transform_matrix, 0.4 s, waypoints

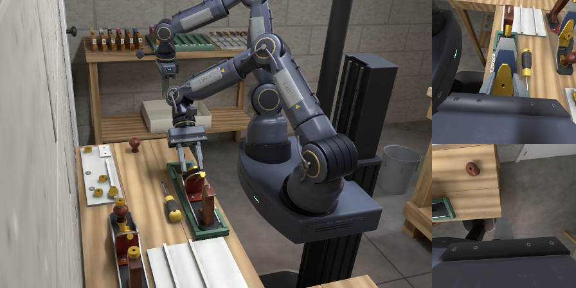R 353 -416 1031, 0 0 -100, 0 -100 0, 0. L 351 -40 946, -1 72 -70, 100 1 -1, 39. Base. Camera 651 1018 1612, -29 -83 -47, -95 30 6
right matrix: 1.000 0.004 0.002 0.353 0.004 -1.000 0.000 -0.416 0.002 0.000 -1.000 1.031; gripper: 0.000
left matrix: 0.001 1.000 -0.011 0.351 0.699 0.007 0.715 -0.040 0.715 -0.008 -0.699 0.946; gripper: 0.039
base: 0.000 0.000 0.000

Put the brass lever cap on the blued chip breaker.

right matrix: 1.000 0.003 0.002 0.353 0.003 -1.000 0.000 -0.416 0.002 0.000 -1.000 1.031
left matrix: -0.005 1.000 -0.005 0.352 0.705 0.007 0.709 -0.036 0.709 -0.001 -0.705 0.943; gripper: 0.000
